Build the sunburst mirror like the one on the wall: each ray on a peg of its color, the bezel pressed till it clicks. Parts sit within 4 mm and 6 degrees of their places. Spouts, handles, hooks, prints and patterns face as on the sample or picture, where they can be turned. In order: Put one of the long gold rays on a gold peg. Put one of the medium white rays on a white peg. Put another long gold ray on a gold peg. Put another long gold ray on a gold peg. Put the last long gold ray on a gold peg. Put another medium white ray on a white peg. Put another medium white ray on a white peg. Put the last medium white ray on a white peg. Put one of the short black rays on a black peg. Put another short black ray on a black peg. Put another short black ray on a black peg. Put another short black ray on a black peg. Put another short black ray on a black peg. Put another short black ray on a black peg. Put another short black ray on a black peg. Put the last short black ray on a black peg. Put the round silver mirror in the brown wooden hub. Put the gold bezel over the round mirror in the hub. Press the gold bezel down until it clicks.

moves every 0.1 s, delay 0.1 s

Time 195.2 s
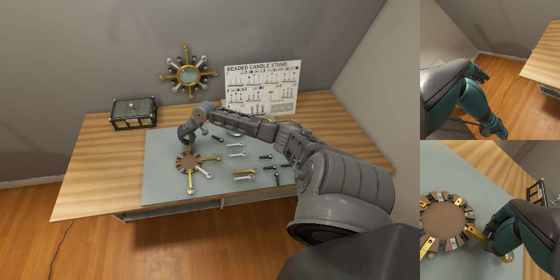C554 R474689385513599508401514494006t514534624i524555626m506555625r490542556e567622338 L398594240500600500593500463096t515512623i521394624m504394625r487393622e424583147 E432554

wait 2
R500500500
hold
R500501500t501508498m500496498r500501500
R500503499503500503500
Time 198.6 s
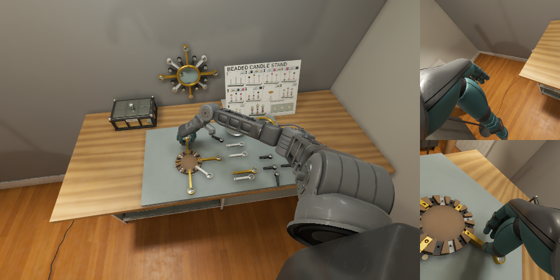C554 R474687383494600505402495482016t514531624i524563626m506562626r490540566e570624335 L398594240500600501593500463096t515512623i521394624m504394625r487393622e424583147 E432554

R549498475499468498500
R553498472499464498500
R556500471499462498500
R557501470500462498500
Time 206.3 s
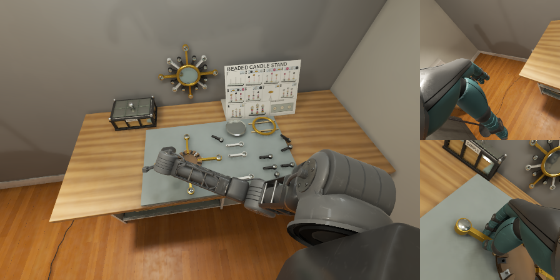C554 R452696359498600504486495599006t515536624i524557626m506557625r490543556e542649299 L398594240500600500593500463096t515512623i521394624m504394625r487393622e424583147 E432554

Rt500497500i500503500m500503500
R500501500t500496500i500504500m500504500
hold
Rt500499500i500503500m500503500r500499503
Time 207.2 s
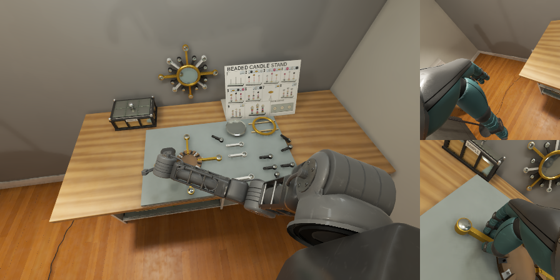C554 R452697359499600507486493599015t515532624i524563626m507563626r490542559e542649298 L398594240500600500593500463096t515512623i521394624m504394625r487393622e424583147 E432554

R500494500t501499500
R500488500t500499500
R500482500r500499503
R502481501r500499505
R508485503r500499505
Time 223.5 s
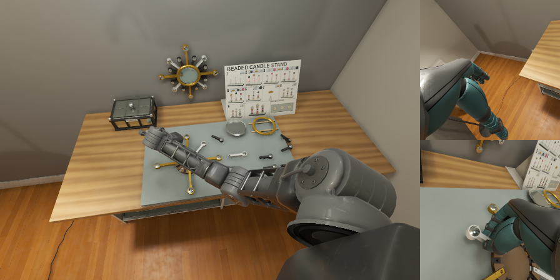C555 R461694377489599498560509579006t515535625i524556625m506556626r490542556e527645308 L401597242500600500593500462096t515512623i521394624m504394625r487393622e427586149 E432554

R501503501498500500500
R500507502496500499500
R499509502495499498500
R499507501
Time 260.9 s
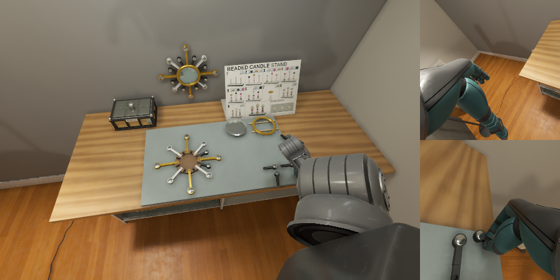C555 R608699345500600500596500472000t515535625i516556626m506544573r490540565e604638264 L401597242500600500593500462096t515512623i521394624m504394625r487393622e427586149 E432554

R500495500m500500497r500500497
R501490500t501508498m500500497r500500497
R501484500m500500497e505495501
R499481500m500500497r500500497e506495501
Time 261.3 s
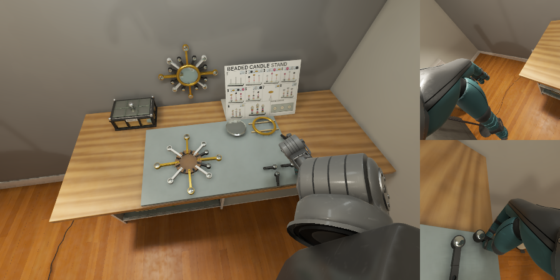C555 R608696345500600500596500472000t515536625i516556626m506544569r490540561e604638263 L401597242500600500593500462096t515512623i521394624m504394625r487393622e427586149 E432554

R492484501500497500500
R483490501500492501500m500500497r500501498
R468494501500485501500
R455495502501479501500e503497502
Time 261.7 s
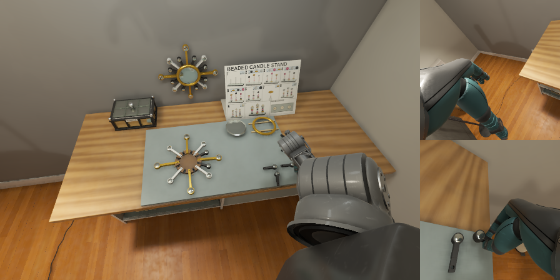C555 R603691345500600500598500479000t515536625i516556626m506544566r490541558e606636263 L401597242500600500593500462096t515512623i521394624m504394625r487393622e427586149 E432554

R443496503501475502500r500501499e504497507
R438496504501472502500e505498512
R435496504501470503500e503501517
R434496504500470503500e508497529
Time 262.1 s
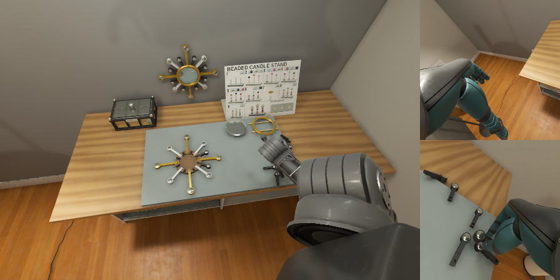C554 R576686345498600501599502516000t515536625i516556626m506544565r490542557e604632265 L398594240500600500593500463096t515512623i521394624m504394625r487393622e424583147 E432554

R434497503500470503500e508496538
R435497504500470502500e499502535
R435498503500470503500e490508531
R434499503499470503500e487509533
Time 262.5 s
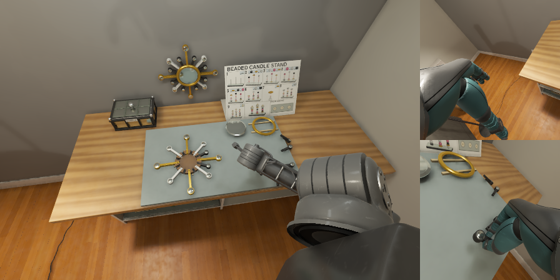C554 R550684346495600499584504555000t515536625i516556626m506544565r490542557e605632277 L398594240500600500593500463096t515512623i521394624m504394625r487393622e424583147 E432554

R435500504499470502500e485508537
R435500504499470502500e481507539
R434500503499470503500e478506538
R435502503499470503500e475506537
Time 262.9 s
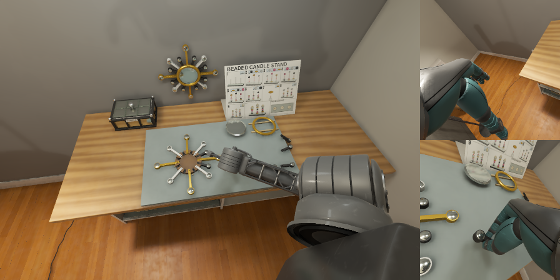C554 R523685348494600495554507584000t515536625i516556626m506544565r490542557e598635292 L398594240500600500593500463096t515512623i521394624m504394625r487393622e424583147 E432554

R435502504499470502500e471505536
R434503504498470502500e468504534
R433503504498470502500e465503532
R434504504498470502500
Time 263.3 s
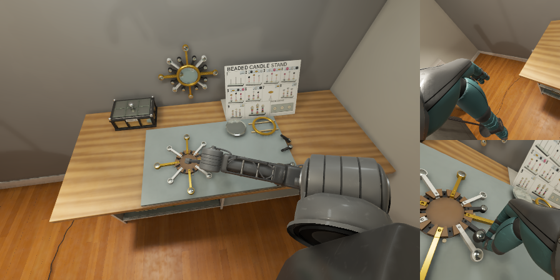C554 R497686349495599490514510598000t515536625i516556626m506544565r490542557e587637307 L398594240500600500593500463096t515512623i521394624m504394625r487393622e424583147 E432554

R434505504498469502500
R435505503498470502500
R441506503498473501500
R450505502499478501500
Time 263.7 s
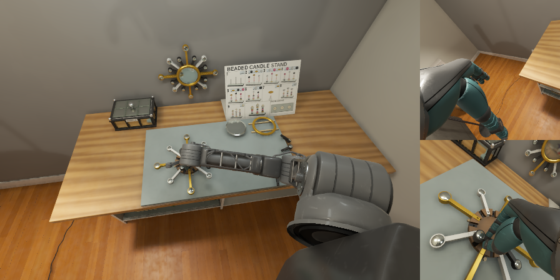C554 R471688351499599486473513595000t515536625i516556626m506544565r490542557e571638318 L398594240500600500593500463096t515512623i521394624m504394625r487393622e424583147 E432554

R464506502499484501500
R477506501499490501500
R489504500499495501500
hold
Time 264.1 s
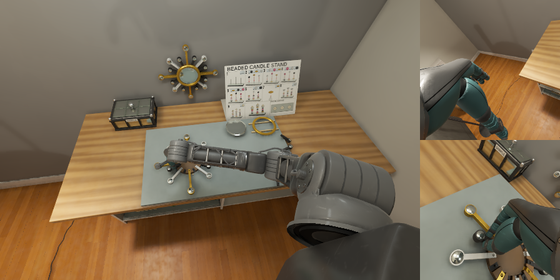C554 R458690352502599485454514588000t515536625i516556626m506544565r490542557e559638322 L398594240500600500593500463096t515512623i521394624m504394625r487393622e424583147 E432554

hold
Rt502509497i501492497
hold
R500503500501500500500
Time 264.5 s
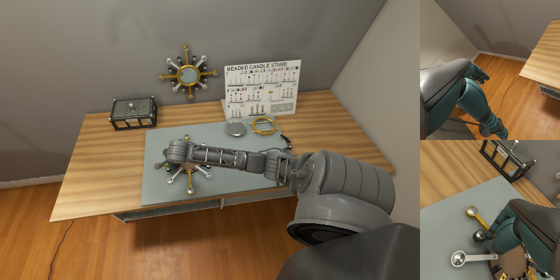C554 R457690352501599485453514587000t515536624i516556626m506544565r490542557e558638322 L398594240500600500593500463096t515512623i521394624m504394625r487393622e424583147 E432554

R499507500503499500500
R499509500503499499500
R499508500
R499505501
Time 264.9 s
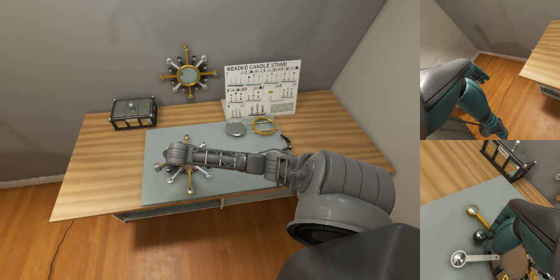C554 R457693352502599488453512587000t515536624i516556626m506544565r490542557e558638322 L398594240500600500593500463096t515512623i521394624m504394625r487393622e424583147 E432554

R499503502
R499502501502500501500
R499503499506500502500e504500500
R501505497509500502500
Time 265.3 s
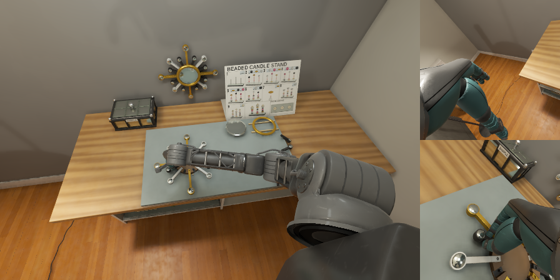C554 R457694352501599490453510588000t516536624i516556626m506544565r490542557e558639321 L398594240500600501593500463096t515512623i521394624m504394625r487393622e424583147 E432554

R501506497511500501500
R500505497509500500500t501504499i501496499
R499503498505500500500t500499500i500499500
R500500500502500500500t500498500i500502500
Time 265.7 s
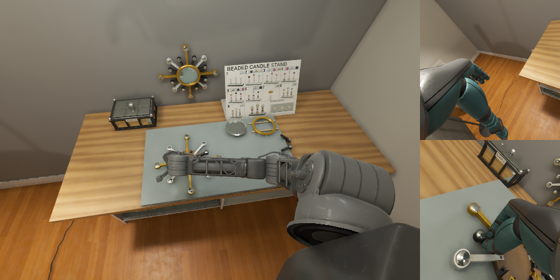C555 R461700353500600503453498588000t515536624i516557626m506544565r490542557e563643321 L401597242500600500593500462096t515512623i521394624m504394625r487393622e427586149 E432554

R500500500t500496500i499504500
Rt500496500i499505500
Rt500498500i499505500m500500501r500500501
Rt500499500i500502500m500498503r500499504
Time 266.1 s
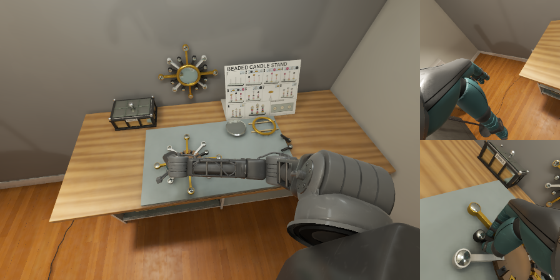C555 R461700353500600503453497588006t515531624i515561626m507544565r490542557e563643321 L401597242500600500593500462096t515512623i521394624m504394625r487393622e427586149 E432554

Rm500498504r500499505
Rm500498504r500499506
Rm500500502r500499505
Rm500500502
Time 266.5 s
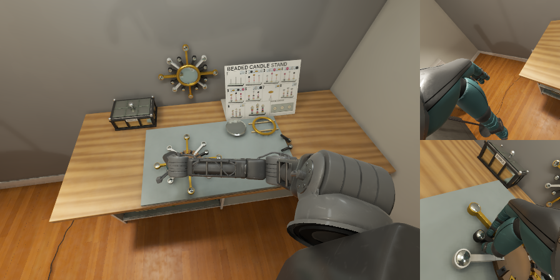C555 R461700353500600503453497588006t515531624i515563626m507542569r490541564e563643321 L401597242500600500593500462096t515512623i521394624m504394625r487393622e427586149 E432554

Rm500500502
Rm500500502
R500499500m500500502
R500494500m500501502
R500488500
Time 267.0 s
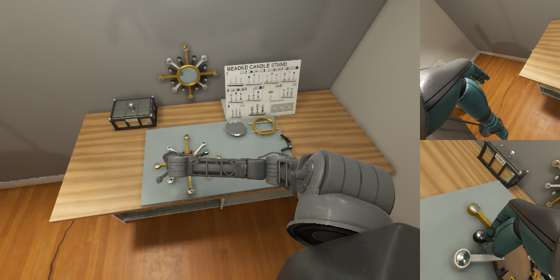C555 R461700353500600503453497588006t515531624i515563626m507542572r490540566e563643321 L401597242500600500593500462096t515512623i521394624m504394625r487393622e427586149 E432554

R500483501
R502481501t500497500i500502499m499501501
R508486501
R517493503t500498500
